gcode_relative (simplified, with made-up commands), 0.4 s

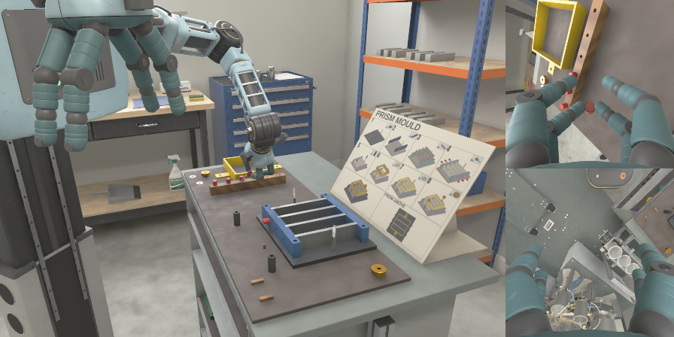R 428 -195 456, 0 0 -100, 0 100 0, 112, tips 19 -66 131, 19 66 131, -19 66 131, -19 -66 131. L 216 494 114, -40 52 -76, 75 -29 -59, 29, tips 18 22 131, 19 -23 131, -19 -12 129, -19 13 129. Base. Camera 709 -457 539, -44 82 -37, 89 46 -3

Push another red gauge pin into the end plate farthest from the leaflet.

T2 G91 G1 X30.7 Y-50.0 Z-0.2 A-18.7 B6.4 C-35.1 S28.8
